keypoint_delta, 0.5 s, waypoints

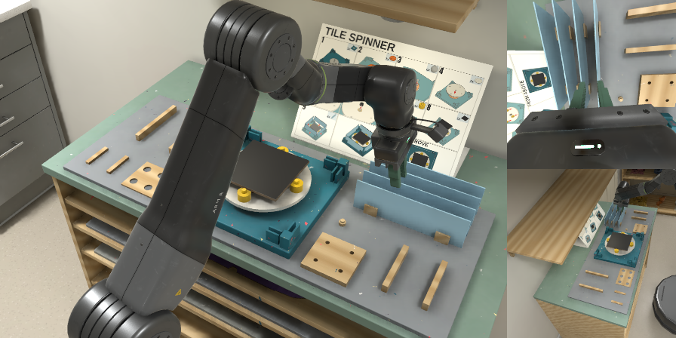R 291 756 859, 21 98 3, -51 13 -85, 22. Base. Camera 888, -1 65 76, 100 1 0

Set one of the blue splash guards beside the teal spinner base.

R530508492494505467492494467 B500500500
